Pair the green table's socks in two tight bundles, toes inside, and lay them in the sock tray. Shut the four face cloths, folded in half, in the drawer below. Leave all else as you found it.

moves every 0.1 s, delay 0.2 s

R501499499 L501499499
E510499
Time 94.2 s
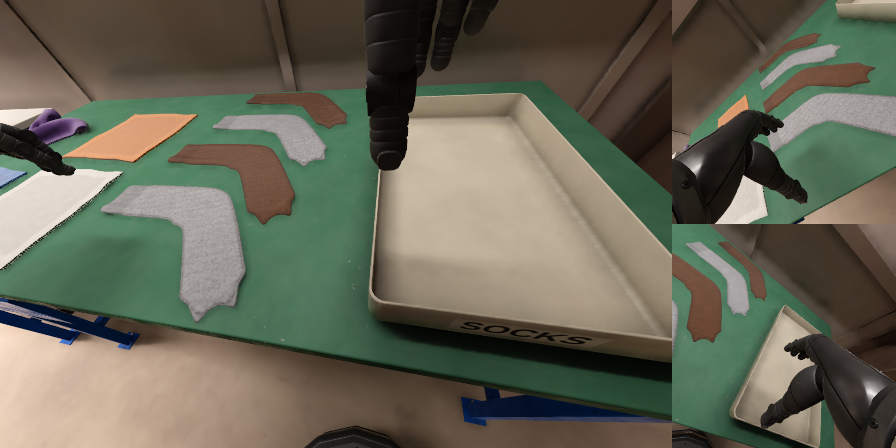C549 R508513287500600500523500597096t515488623i521606624m504606625r487607622l472604602e576490248 L403534299500600500477500403096t515512623i521394624m504394625r487393622l472396602e367518211 E514526

E534498
E569496
E602494
E624492
E629491
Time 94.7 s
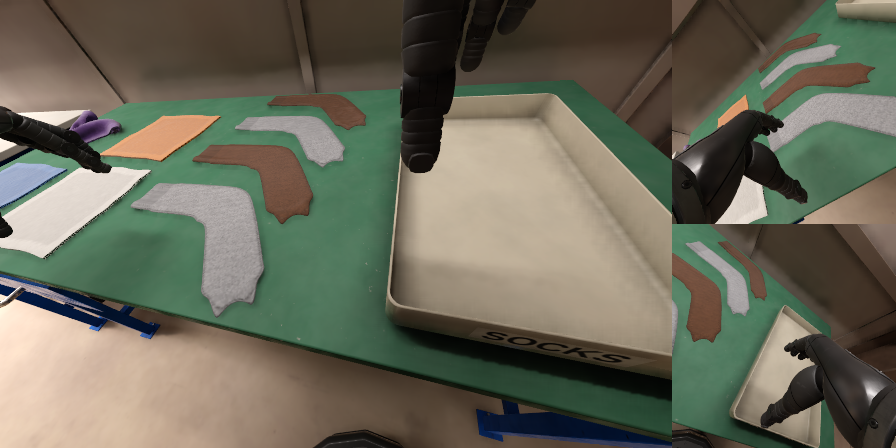C547 R514513286500600500533500594096t515488623i521606624m504606625r487607622l472604602e578490240 L411534308500600500467500406096t515512623i521394624m504394625r487393622l472396602e366519224 E521525

E616492
E588494
hold
hold
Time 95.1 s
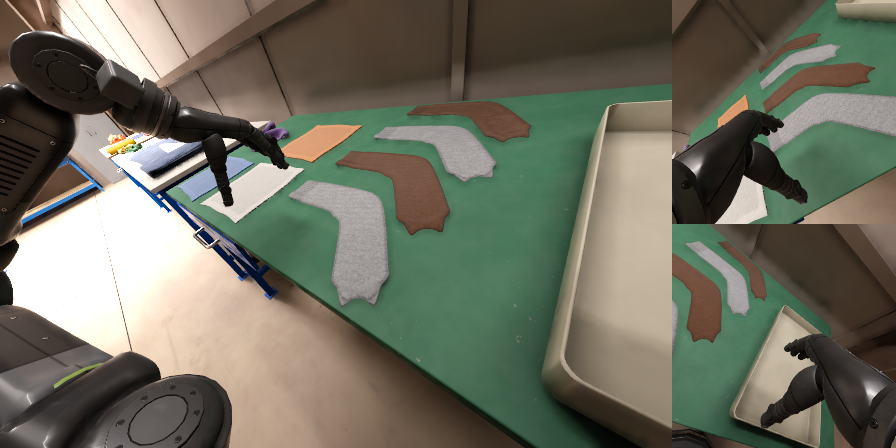C537 R540516272500600500574500568096t515488623i521606624m504606625r487607622l472604602e574494201 L460538340500600500426500433096t515512623i521394624m504394625r487393622l472396602e380522288 E550524

hold
hold
hold
hold
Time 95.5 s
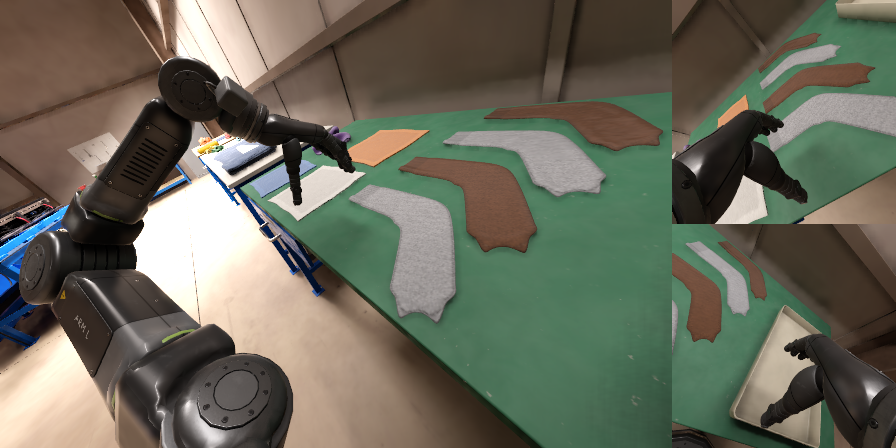C533 R547518264500600500585500553096t515488623i521606624m504606625r487607622l472604602e568495188 L480539345500600500415500447096t515512623i521394624m504394625r487393622l472396602e393523309 E560523

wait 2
R500500499
L500499499
Re500496499 Le498496501
Re500493498 Le496493501
R499499498e500491497 Le495491501
Re501492498 Le496491502
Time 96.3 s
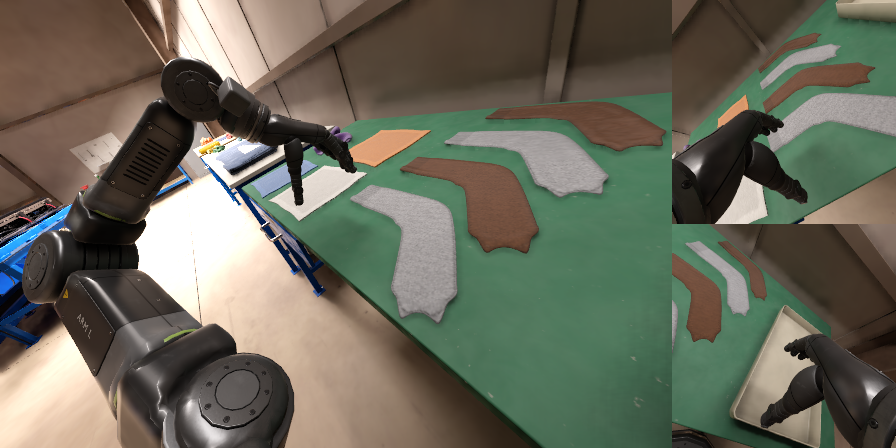C533 R547519264500600500585500553096t515488623i521606624m504606625r487607622l472604602e568495188 L481540346500600500415500447096t515512623i521394624m504394625r487393622l472396602e393524309 E560523

Re501491497 L500501499e495490502
Re500489497 Le494488502
R500500499e500488496 Le494486502
Re500486496 Le494485502
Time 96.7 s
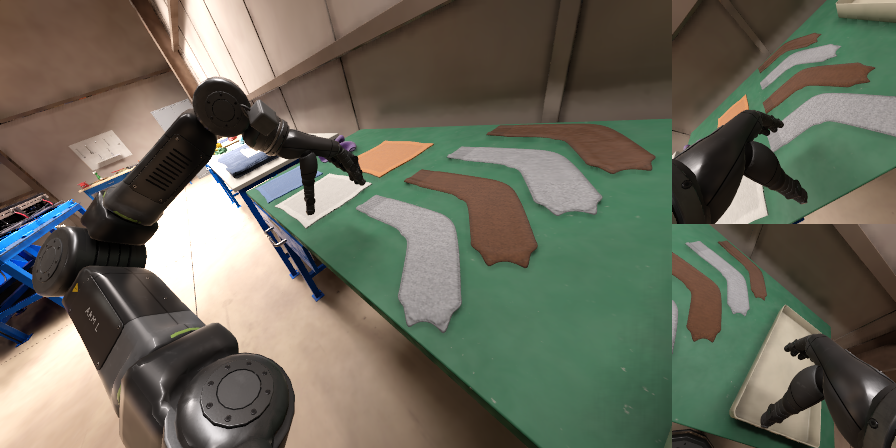C532 R551526266500600500585500552096t515488623i521606624m504606625r487607622l472604602e571499189 L486547348500600500415500448096t515512623i521394624m504394625r487393622l472396602e396527313 E560523

Re499485496 Le494483502
Re499485496 Le494482502
Re498484496 Le494481502
Re498483496 Le494480502
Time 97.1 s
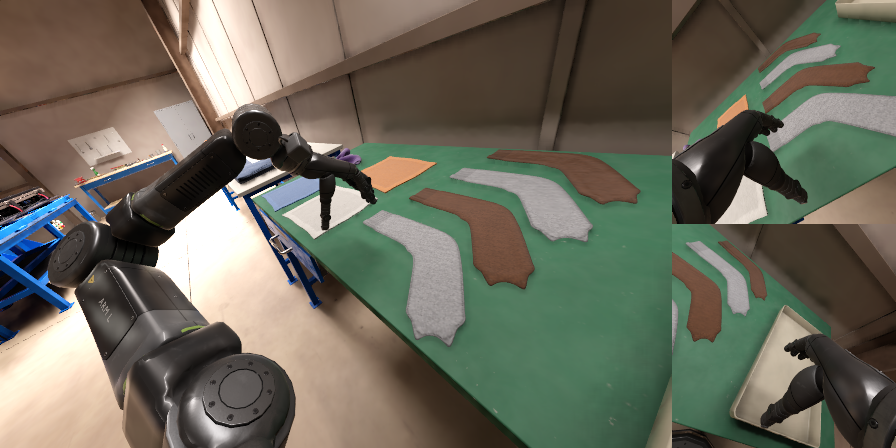C531 R557536269500600500586500551096t515488623i521606624m504606625r487607622l472604602e577504190 L492557352500600500414500449096t515512623i521394624m504394625r487393622l472396602e400531318 E560523

Re497482496 Le494478502
Re498482496 Le495478502
Re497482497 Le496478503
Re497482497 Le496478503
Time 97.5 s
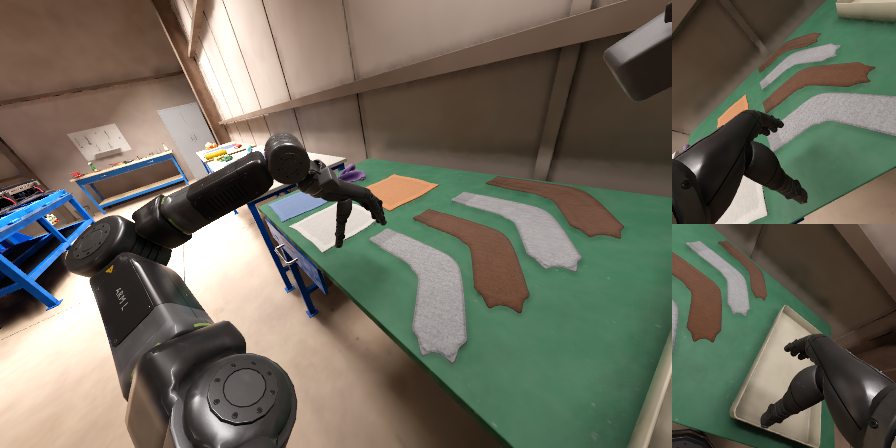C529 R565548273500600500586500551096t515488623i521606624m504606625r487607622l472604602e583509191 L500569356500600500414500450096t515512623i521394624m504394625r487393622l472396602e405536324 E560523

Re497482498 Le496479503
Re497482498 Le497479503
Re497482499 Le497479503
Re497482499 Le498479503
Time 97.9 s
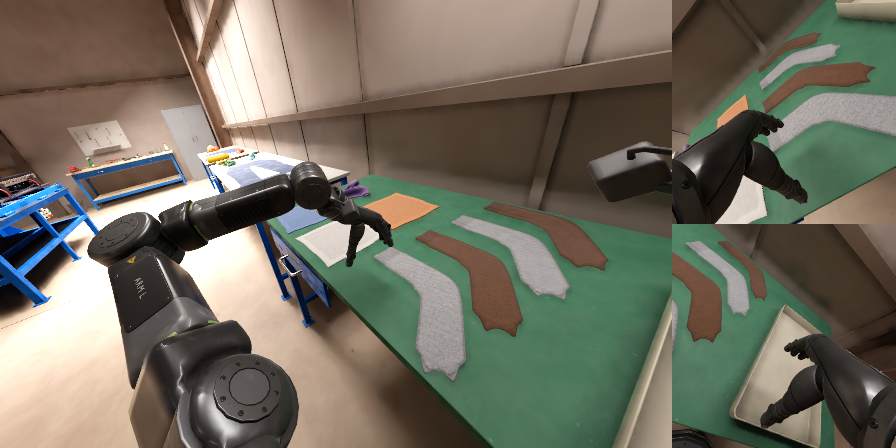C528 R572560277500600500587500550096t515488623i521606624m504606625r487607622l472604602e589514194 L508581360500600500413500450096t515512623i521394624m504394625r487393622l472396602e412540329 E560523

Re497483500 Le499479503
Re497483500 Le499480503
Re497484501 Le499481503
R500499498e497484501 Le500482503
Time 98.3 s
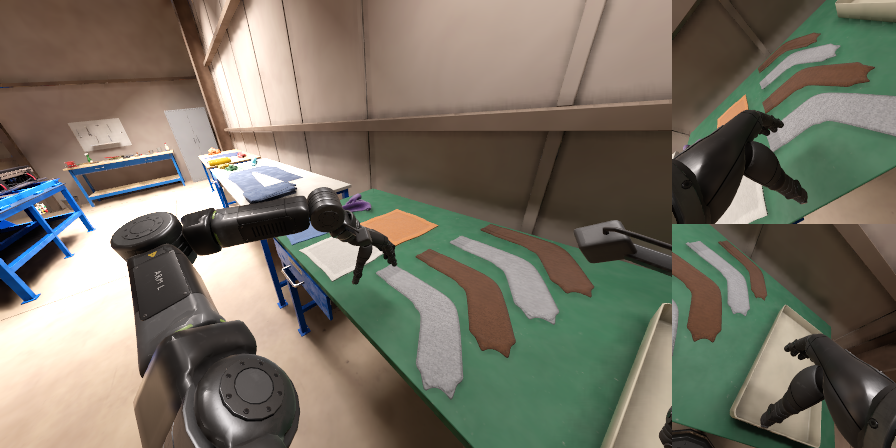C526 R579572280500600500587500550096t515488623i521606624m504606625r487607622l472604602e594519196 L515593364500600500413500451096t515512623i521394624m504394625r487393622l472396602e418544335 E560523

Re498486501 L500498499e500483503
Re498486502 Le500483503
Re498485502 Le501482503
R500498499e497485503 Le501482503
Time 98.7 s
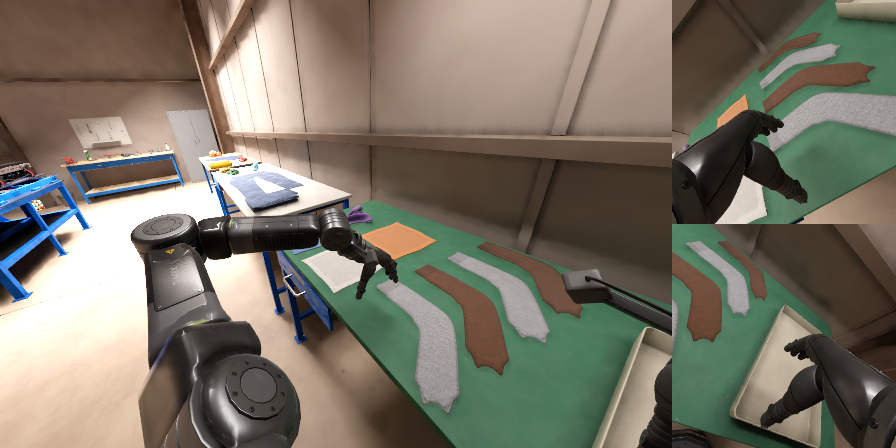C525 R584582282500600500587500549096t515488623i521606624m504606625r487607622l472604602e598524199 L521604367500600500413500451096t515512623i521394624m504394625r487393622l472396602e423547339 E560523

Re498487503 Le502484503
Re498488503 Le502485503
Re499488503 Le502486503
Re499488504 L500498499e502485503
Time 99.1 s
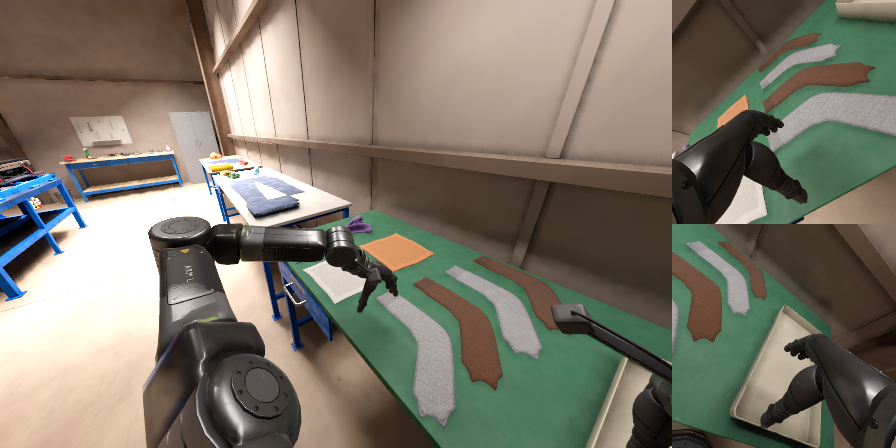C524 R587591284500600500587500549096t515488623i521606624m504606625r487607622l472604602e601528202 L525613369500600500413500451096t515512623i521394624m504394625r487393622l472396602e427550343 E560523

Re499489504 Le502486503
Re499491503 Le502489502
Re499493503 Le502492502
hold
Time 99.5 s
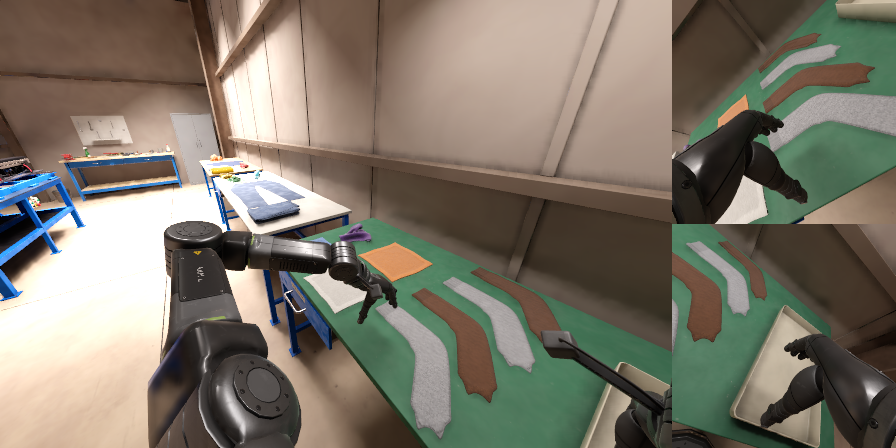C524 R590600286500600500587500549096t515488623i521606624m504606625r487607622l472604602e603533204 L527622370500600500413500451096t515512623i521394624m504394625r487393622l472396602e431554346 E560523

R500497499e499495502 Le501493501
Re499496502 L500498499e501495501
Le502496501
hold
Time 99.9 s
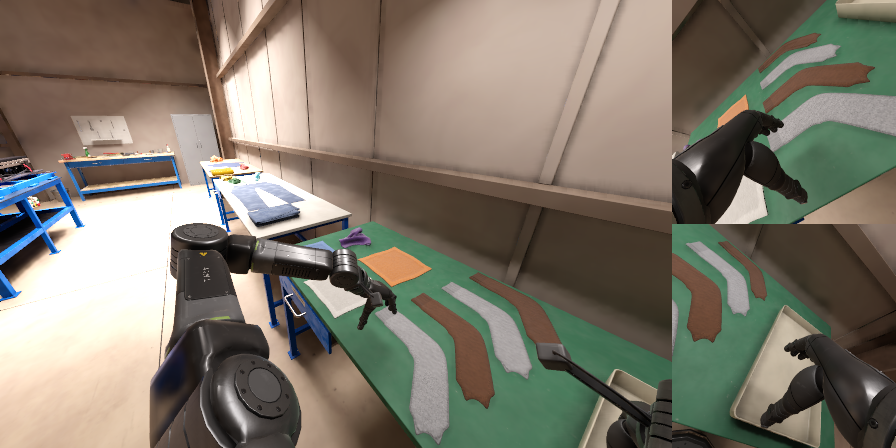C523 R591604287500600500587500549096t515488623i521606624m504606625r487607622l472604602e604534205 L528626371500600500413500451096t515512623i521394624m504394625r487393622l472396602e433555347 E560523

hold
hold
hold
E499501
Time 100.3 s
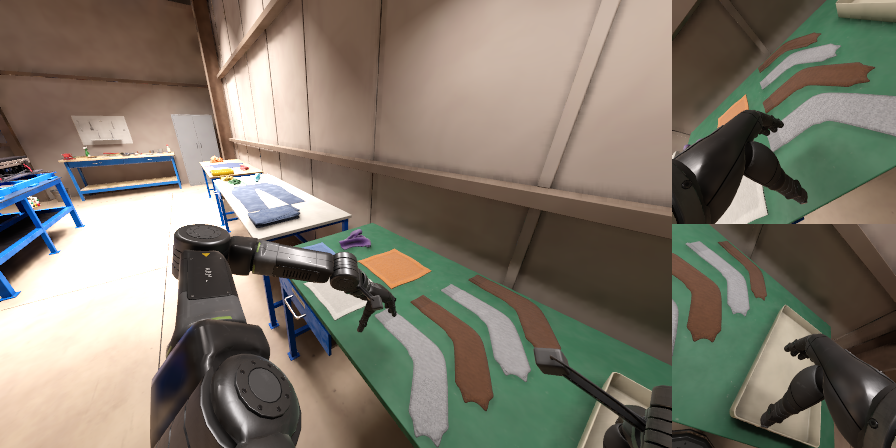C523 R592606287500600500587500549096t515488623i521606624m504606625r487607622l472604602e604535206 L529627371500600500413500451096t515512623i521394624m504394625r487393622l472396602e433556347 E560523

E486504
E458511
E425519
E398525
E390527
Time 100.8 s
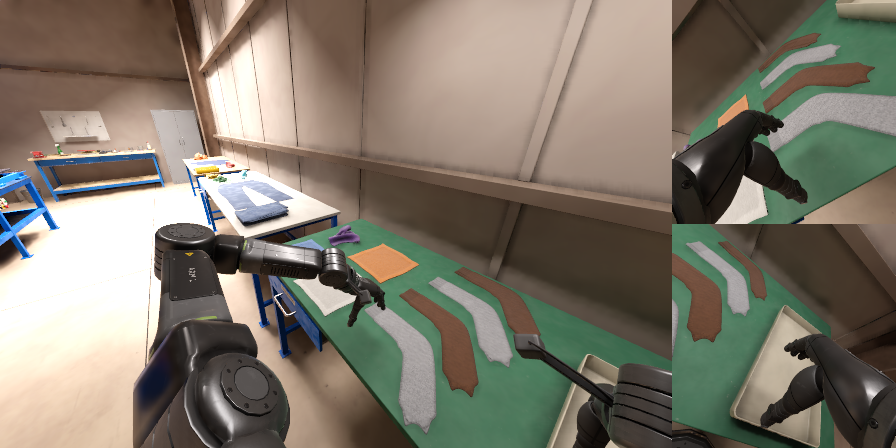C525 R586605295500600500582500557096t515488623i521606624m504606625r487607622l472604602e606534215 L516627373500600500418500443096t515512623i521394624m504394625r487393622l472396602e423555341 E555524

E402524
E432517
hold
hold
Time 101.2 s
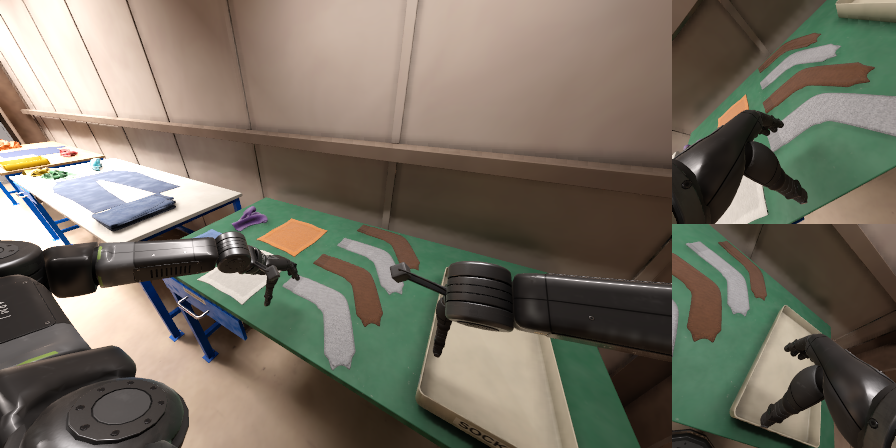C531 R551603325500600500551500586096t515488623i521606624m504606625r487607622l472604602e602532261 L454624367500600500448500414096t515512623i521394624m504394625r487393622l472396602e383553300 E531530

hold
hold
hold
hold
E499501
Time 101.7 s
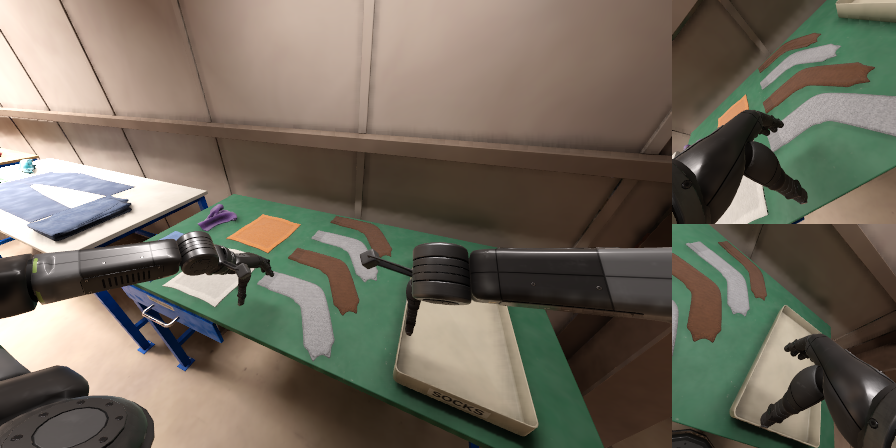C532 R542602329500600500544500590096t515488623i521606624m504606625r487607622l472604602e599532269 L443624363500600500456500410096t515512623i521394624m504394625r487393622l472396602e378552290 E526531

E487515
E462542
E433574
E413596
E412598
E432576
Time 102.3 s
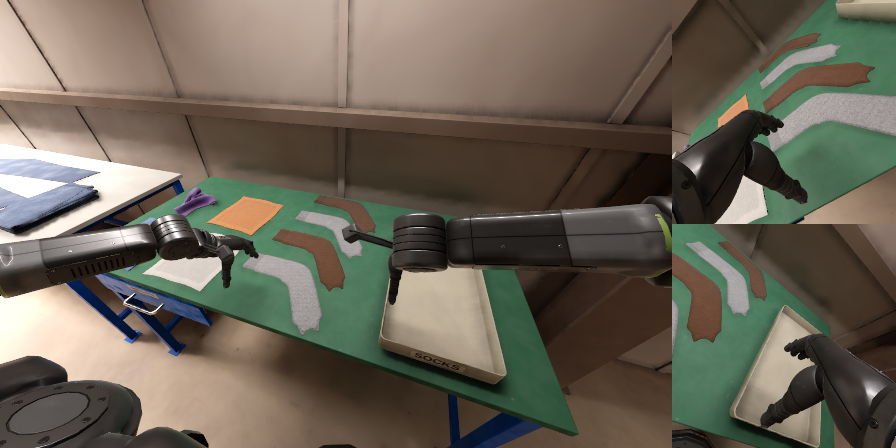C540 R530600334500600500533500594096t515488623i521606624m504606625r487607622l472604602e593529281 L428621357500600500467500406096t515512623i521394624m504394625r487393622l472396602e371550276 E519539

hold
hold
hold
hold
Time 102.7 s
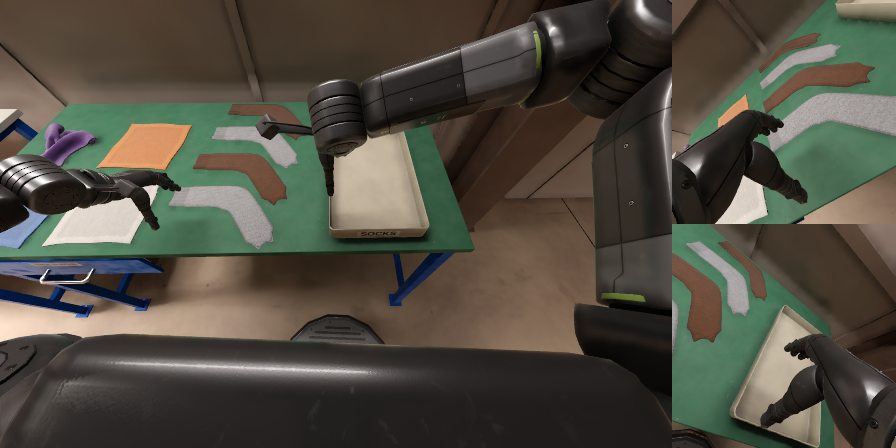C560 R497593343500600500503500600096t515488623i521606624m504606625r487607622l472604602e573522312 L392614333500600500497500400096t515512623i521394624m504394625r487393622l472396602e363543238 E501559

hold
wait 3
R500501498499500501500
R498504495496500503500
R495507490493500506500e502504501
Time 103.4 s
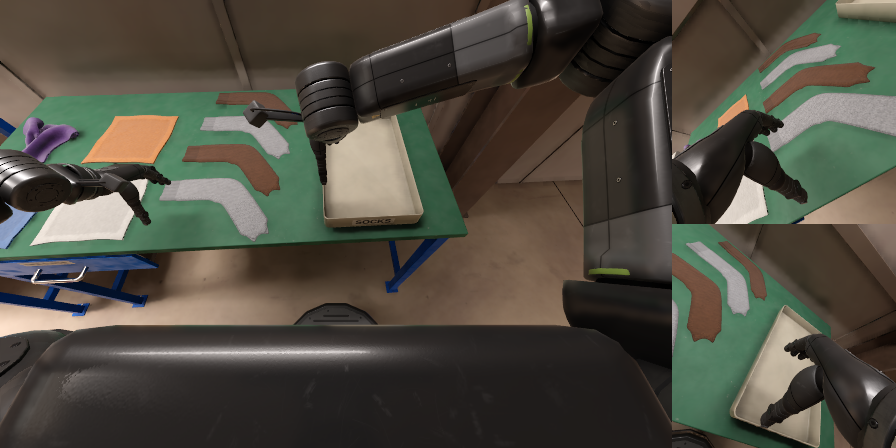C561 R494593343500600500500500600096t515488623i521606624m504606625r487607622l472604602e571522314 L390614331500600500499500400096t515512623i521394624m504394625r487393622l472396602e363543236 E500560

R492510486490500509500e504505501
R489512481487501511500e505509502
R486513476484501514500e506511502
R483512472481502516500e507512502
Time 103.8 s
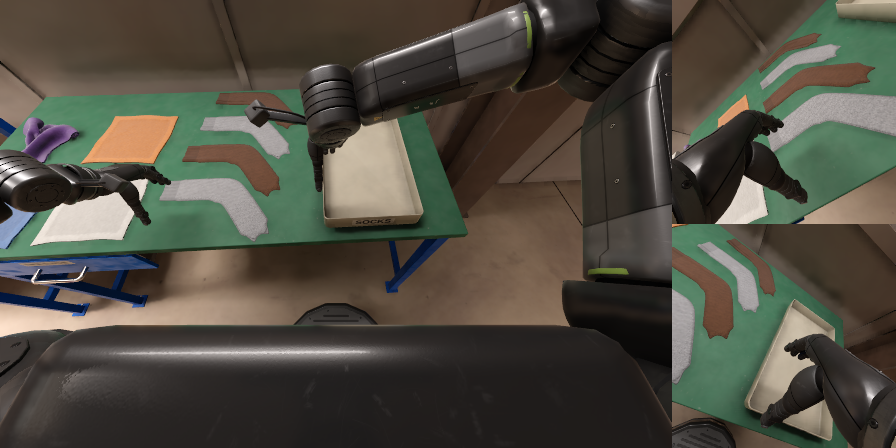C561 R491596339492599490500510599096t515488623i521606624m504606625r487607622l472604602e572523314 L390614331500600500499500400096t515512623i521394624m504394625r487393622l472396602e363543236 E500560

R480510469478503519500e508514502
R477506466475505522500e510517502
R475501465473507525500e512518501
R473494466471509526500e512520501
